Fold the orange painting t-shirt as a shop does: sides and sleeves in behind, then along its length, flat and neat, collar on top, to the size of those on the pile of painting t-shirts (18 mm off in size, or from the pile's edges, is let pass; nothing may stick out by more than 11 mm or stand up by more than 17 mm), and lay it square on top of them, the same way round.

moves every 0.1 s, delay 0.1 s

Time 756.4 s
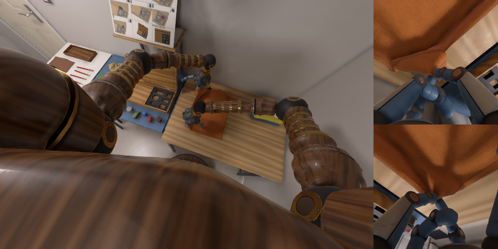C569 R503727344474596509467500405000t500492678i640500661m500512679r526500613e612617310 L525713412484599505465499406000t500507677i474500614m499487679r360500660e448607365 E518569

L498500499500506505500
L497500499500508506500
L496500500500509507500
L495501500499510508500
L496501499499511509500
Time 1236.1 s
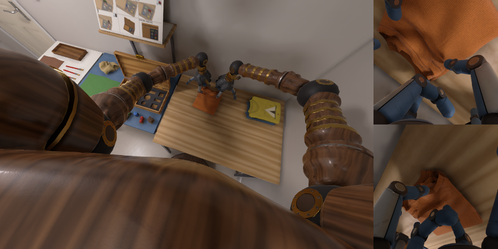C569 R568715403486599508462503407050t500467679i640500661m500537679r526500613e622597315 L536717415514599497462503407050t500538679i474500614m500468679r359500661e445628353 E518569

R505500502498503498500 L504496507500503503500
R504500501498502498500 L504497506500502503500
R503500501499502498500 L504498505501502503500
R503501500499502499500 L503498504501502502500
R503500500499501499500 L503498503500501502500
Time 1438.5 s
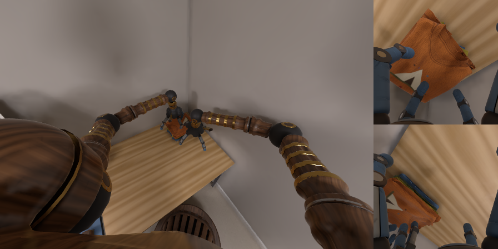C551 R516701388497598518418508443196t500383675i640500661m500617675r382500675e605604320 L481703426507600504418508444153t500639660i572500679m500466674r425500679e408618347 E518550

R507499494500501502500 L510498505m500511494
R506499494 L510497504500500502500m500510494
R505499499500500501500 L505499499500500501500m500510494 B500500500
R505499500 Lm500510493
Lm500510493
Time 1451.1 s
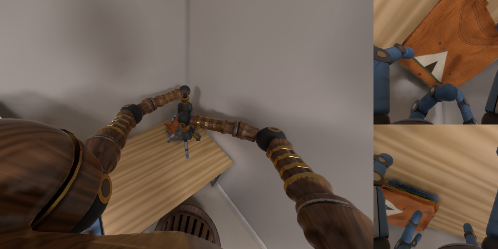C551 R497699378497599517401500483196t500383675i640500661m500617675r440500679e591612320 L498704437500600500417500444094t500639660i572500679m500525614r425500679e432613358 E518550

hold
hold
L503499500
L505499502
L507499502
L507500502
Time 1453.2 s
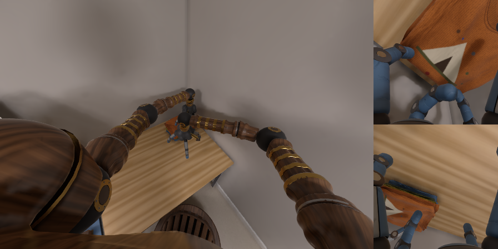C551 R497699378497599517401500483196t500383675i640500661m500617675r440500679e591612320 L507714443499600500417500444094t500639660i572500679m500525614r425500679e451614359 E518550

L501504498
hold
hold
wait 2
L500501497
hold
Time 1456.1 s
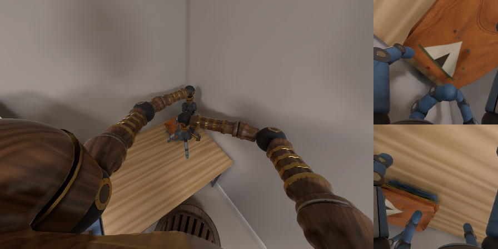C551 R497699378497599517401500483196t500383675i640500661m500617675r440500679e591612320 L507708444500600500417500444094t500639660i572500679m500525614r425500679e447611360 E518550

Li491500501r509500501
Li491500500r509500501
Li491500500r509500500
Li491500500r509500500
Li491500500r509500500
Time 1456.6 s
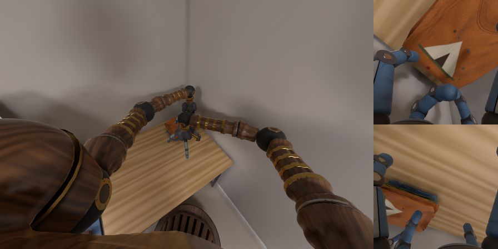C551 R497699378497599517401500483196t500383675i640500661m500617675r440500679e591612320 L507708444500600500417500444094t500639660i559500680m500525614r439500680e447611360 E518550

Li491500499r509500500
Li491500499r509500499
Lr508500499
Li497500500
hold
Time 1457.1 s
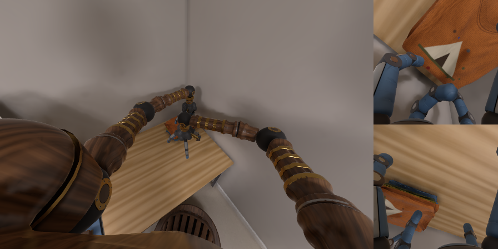C551 R497699378497599517401500483196t500383675i640500661m500617675r440500679e591612320 L507708444500600500417500444094t500639660i546500679m500525614r452500679e447611360 E518550

L500498497
L498498496r501500500
L496499495
L494500494
L493500493
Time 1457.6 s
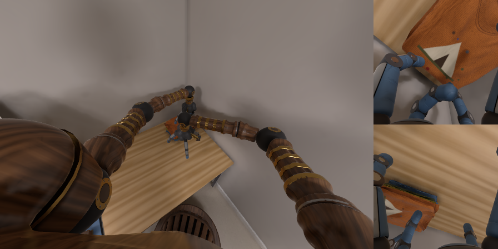C551 R497699378497599517401500483196t500383675i640500661m500617675r440500679e591612320 L506708443500600500417500444094t500639660i545500679m500525614r455500679e445612360 E518550

L493500493
L492501494
L493502494500500501500
L493503494
L494505495
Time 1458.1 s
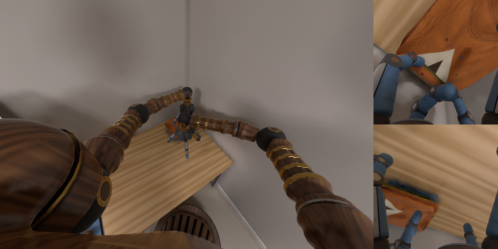C551 R497699378497599517401500483196t500383675i640500661m500617675r440500679e591612320 L502709440500600500417500444094t500639660i545500679m500525614r455500679e440614359 E518550

L495507495
L497508496501500500500
L498508497
L499507498
L500506498
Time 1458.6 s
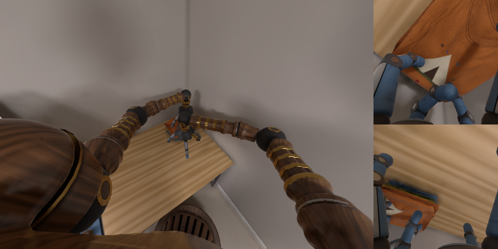C551 R497699378497599517401500483196t500383675i640500661m500617675r440500679e591612320 L499714439500600501417500443094t500639660i545500679m500525614r455500679e438616357 E518550

L500506498
L500505499
L500503498
hold
hold
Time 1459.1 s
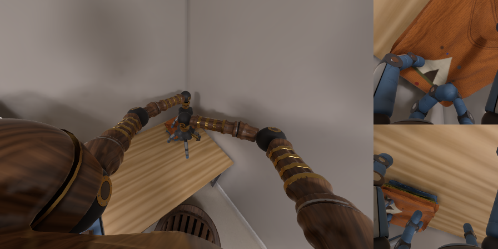C551 R497699378497599517401500483196t500383675i640500661m500617675r440500679e591612320 L499716439500600501417500444094t500639660i545500679m500525614r456500678e439617357 E518550

hold
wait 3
L500498498
L500494498
L500492498e501494503
L500489498
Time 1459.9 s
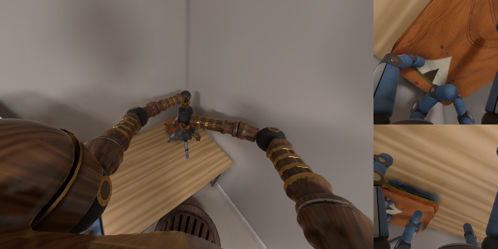C551 R497699378497599517401500483196t500383675i640500661m500617675r440500679e591612320 L499715439500600501417500444094t500639660i545500679m500525614r456500679e438617357 E518550

L498487497
L497487495500500499500
L494488494
L491488493500500499500
L489489492
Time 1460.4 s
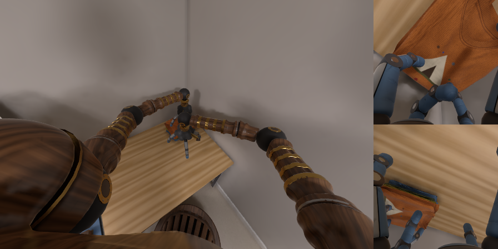C551 R497699378497599517401500483196t500383675i640500661m500617675r440500679e591611320 L497709437500600502418501443094t500639660i545500679m500525614r455500679e432615357 E518550

L488491491500500499500
L489493490
L489494490500500499500
L489494490
L488494491
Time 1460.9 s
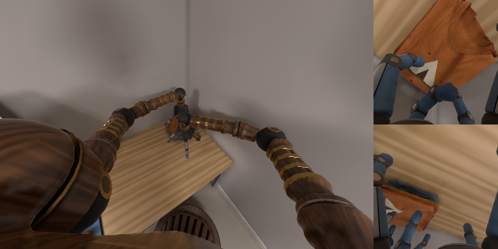C551 R497699378497599517401500483196t500383675i640500661m500617675r440500679e591612320 L490705433502600502418503443094t500639660i545500679m500525614r455500679e421616354 E518550

L488495491500500500500e488499496
L488496490501500499500e487499496
L489496491
L490497491
L490498492
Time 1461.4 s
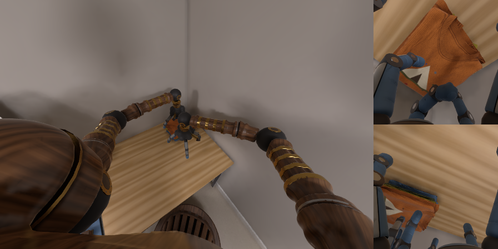C551 R497699378497599517401500483196t500383675i640500661m500617675r440500679e591612320 L484703428504600503418505444094t500639660i545500679m500525614r455500679e412617350 E518550

L491498492
L492498493500500499500
L493498494
L496499496
L499499497
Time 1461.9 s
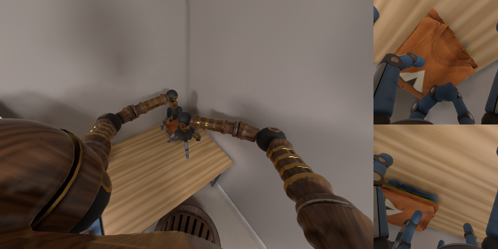C551 R497699378497599517401500483196t500383675i640500661m500617675r440500679e591612320 L479703425505600503418506443094t500639660i545500679m500525614r455500679e406618347 E518550

hold
hold
Li508500500m500498507r492500500
Li510500501m500496510r488500503
Li510500501m500496510r488500502
Li510500501m500496510r487500502
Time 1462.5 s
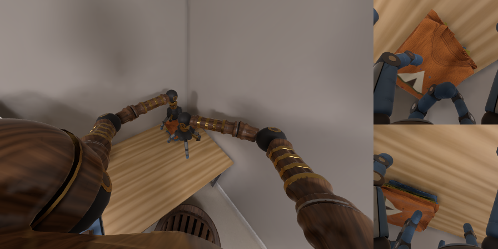C551 R497699378497599517401500483196t500383675i640500661m500617675r440500679e591612320 L479703425505600503418506444096t500639660i552500680m500523621r447500680e405618346 E518550

Li510500500m500495510r487500501
Li509500500m500495510r487500501
Li509500500m500495510r487500500
Li509500499m500494509r487500500
Li509500499m500494509r487500500
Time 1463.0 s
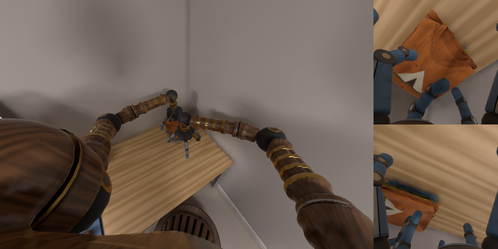C551 R497699378497599517401500483196t500383675i640500661m500617675r440500679e591612320 L479703425505600503418506443103t500639660i566500680m500516636r428500682e405618346 E518550

Li507500499m500493509r487500499
Lm500493509r487500499
Lm500493509r488500498
Lm500492508r489500498
Li501500500m500492508
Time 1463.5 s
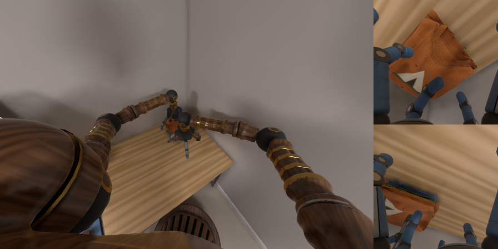C551 R497699378497599517401500483196t500383675i640500661m500617675r440500679e591612320 L479703425505600503418506443113t500639660i574500679m500506649r409500681e405618346 E518550

Lm500492508
Lm500491508r498500499
Lm500491507
Lm500491507
Lm500490507
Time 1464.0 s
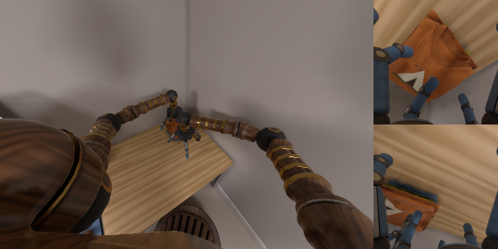C551 R497699378497599517401500483196t500383675i640500661m500617675r440500679e591612320 L479703425505600503418506443126t500639660i574500679m500493661r403500679e405618346 E518550

Lm500490507
Lm500490506
Lm500489506
Lm500489506
Lm500489505
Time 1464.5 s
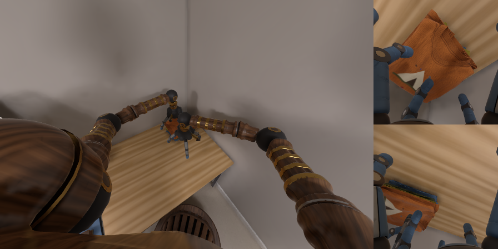C551 R497699378497599517401500483196t500383675i640500661m500617675r440500679e591612320 L479703425505600503418506443141t500639660i574500679m500478671r403500679e405618346 E518550

Lm500489505
Lm500488504
Lm500488504
Lm500488504
Lm500488503
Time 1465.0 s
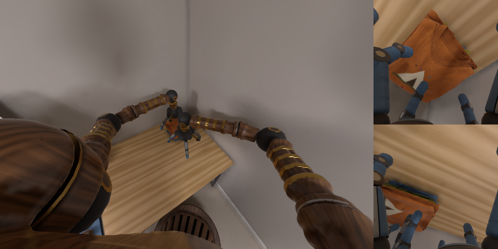C551 R497699378497599517401500483196t500383675i640500661m500617675r440500679e591612320 L479703425505600503418506443159t500639660i574500679m500461678r403500679e405618346 E518550

Lm500488503
Lm500487502
Lm500487502
Lm500487501
Lm500487501
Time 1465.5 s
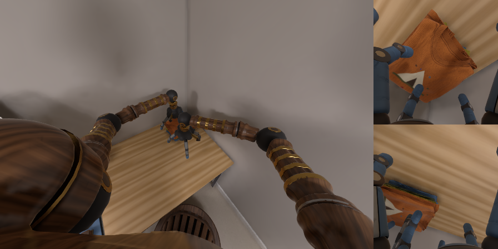C551 R497699378497599517401500483196t500383675i640500661m500617675r440500679e591612320 L479703425505600503418506443178t500639660i574500679m500442682r403500679e405618346 E518550

Lm500487500
Lm500487500
Lm500487499
Lm500487499
Lm500487499
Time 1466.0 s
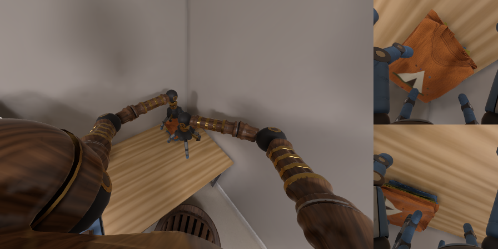C551 R497699378497599517401500483196t500383675i640500661m500617675r440500679e591612320 L479703425505600503418506443196t500639660i574500679m500422683r403500679e405618346 E518550

Lm500487498
Lm500487498
Lm500487497
Lm500487497
Lm500487496
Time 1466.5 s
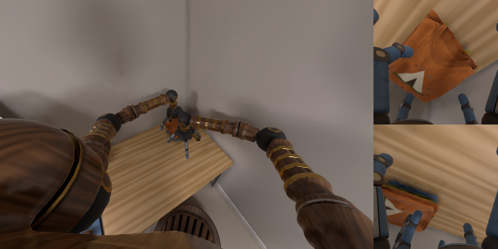C551 R497699378497599517401500483196t500383675i640500661m500617675r440500679e591612320 L479703425505600503418506443196t500639660i574500679m500402680r403500679e405618346 E518550

Lm500487496
Lm500487495
Lm500490496
R500499498 L501498499m500493497
R499497497 L499494498m500495498
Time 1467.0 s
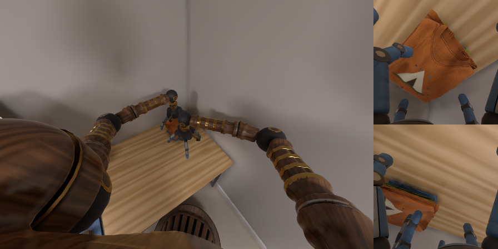C551 R497699378497599517401500483196t500383675i640500661m500617675r440500679e591612320 L479703425505600503418506443196t500639660i574500679m500384674r403500679e405618346 E518550

R498496496 L497490497
R497495495 L495488496m500497499
R496494495 L494488496
R496493495 L494487495501500499500m500498500
R496494494 L493487495m500498500
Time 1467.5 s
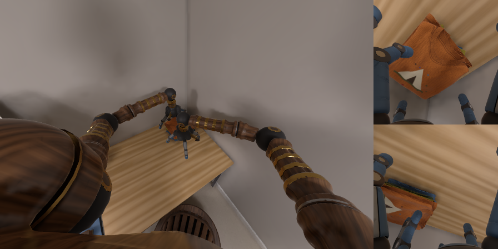C551 R496697377497599517401500483196t500383675i640500661m500617675r440500679e591611320 L477698424505600504418506444196t500639660i574500679m500379672r403500679e402617346 E518550

R496494493 L492487494m500497499
R495494493 L491487494m500497499
R495493493 L489488493500500499500e489495497
R495493492 L488490492
R494493492500501500500e496496503 L486490491500500499500
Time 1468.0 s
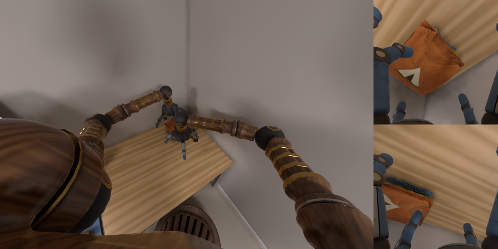C551 R493694374497599517401500483196t500383675i640500661m500617675r440500679e590610321 L471691421506600505418508444196t500639660i574500679m500375671r403500679e395615343 E518550

R494493491 L485490490
R494493490 L483491490501500499500
R493493490 L482491489
R493493491 L482491488
R494493490 L482491488500500499500
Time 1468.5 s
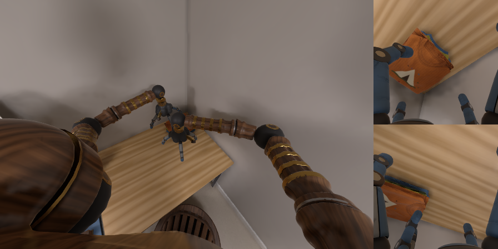C551 R489690369497598517401500484196t500383675i640500661m500617675r440500679e589609322 L462687416508600506418510444196t500639660i574500679m500375671r403500679e386615336 E518550

R494493489 L482492487
R494494490 L483492487e486497489
R497496494 L490494492500500500500
hold
L502499499
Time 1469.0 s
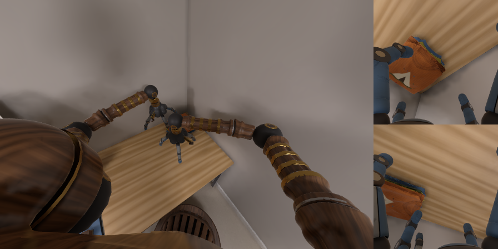C551 R486688366497598517401500484196t500383675i640500661m500617675r440500679e588609323 L454683412509599507418511444196t500639660i574500679m500375671r403500679e378615329 E518550

hold
hold
R500499498
R499499497
hold
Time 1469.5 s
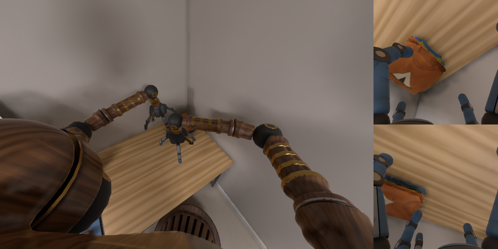C551 R486688365497599517401500484196t500383675i640500661m500617675r440500679e587609322 L454683411509599506418511444196t500639660i574500679m500375671r403500679e378615329 E518550

hold
hold
R498497495t500508504i506500497m500492504r431500490 L493495493t500475517i561500487m500515508r455500482
R494494490r424500485 L485492488501500499500i563500486r458500484
R492493488t500506503m500494503r431500477 L482491486t500476514i551500482r467500485
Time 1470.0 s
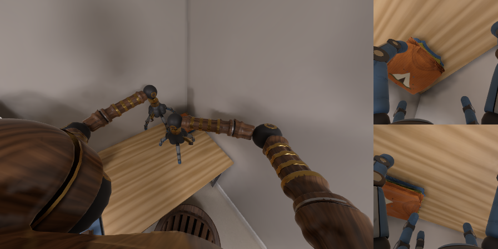C551 R485687364497599517401500484196t500387677i645500658m500614677r404500681e587609322 L452682410509599506418511444196t500626670i608500678m500382675r378500673e377614328 E518550

R493494489r475500486 L483491485501500499500i517500489r488500491
R494495489r489500492 L484491486i512500490r492500493
R494495489r493500495e495497502 L485492487500500499500r496500496
R495495490i502500498r495500496 L485492488r495500496
R495495490r497500497 L485492487500500499500e488496487
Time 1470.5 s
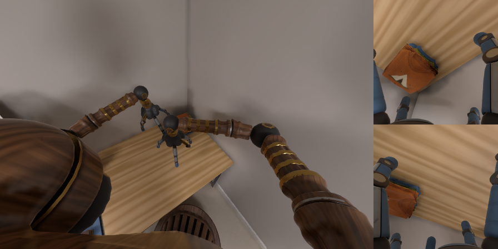C551 R481685359497598517401500484196t500390679i644500659m500610679r356500659e585609323 L443678403511599508418514444196t500610679i644500658m500390679r359500662e369615318 E518550

R494495490r499500499 L486492487r495500496
R494495490 L486492487r498500498
R495496490 L487493488500500499500
R496496490 L489494488501500499500r498500498
R496496491501500500500 L489495489
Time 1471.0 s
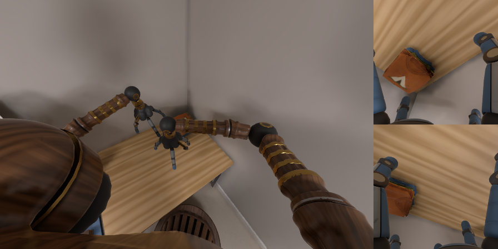C551 R478682354497599517401500484196t500390679i644500659m500610679r354500657e583608324 L435675397513599509419516444196t500610679i646500658m500390679r356500660e362614310 E518550

R496497492 L490495489
R497498492 L491495490
R497497493 L491495490500500499500
R497497494 L492495491
R498497494 L494496492
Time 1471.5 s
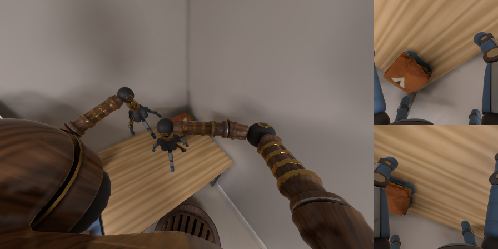C551 R476681350497598518401500484196t500390679i644500659m500610679r354500657e581609324 L430672392514599510419517444196t500610679i646500657m500390679r356500659e358614302 E518550

L497497495
hold
R501500499
hold
hold
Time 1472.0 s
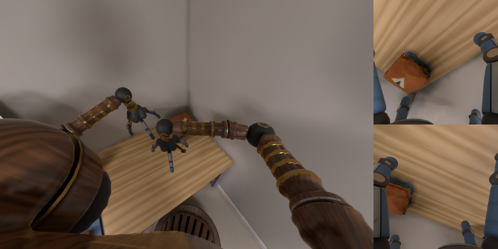C551 R475681350497598518401500484196t500390679i644500659m500610679r354500657e581609324 L428672391514599510419517444196t500610679i646500657m500390679r356500659e357614300 E518550

hold
hold
hold
hold
hold
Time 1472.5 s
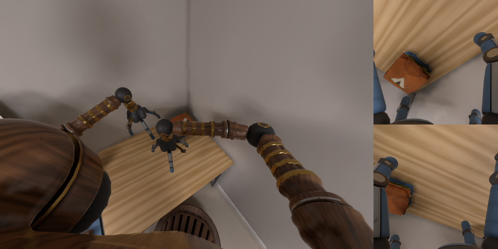C551 R475681350497598518401500484196t500390679i644500659m500610679r354500657e581609324 L428672391514599510419517444196t500610679i646500657m500390679r356500659e357614300 E518550

hold
hold
hold
hold
hold
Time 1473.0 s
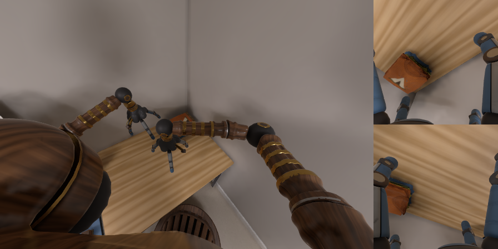C551 R475681350497598518401500484196t500390679i644500659m500610679r354500657e581609324 L428672391514599510419517444196t500610679i646500657m500390679r356500659e357614300 E518550

done
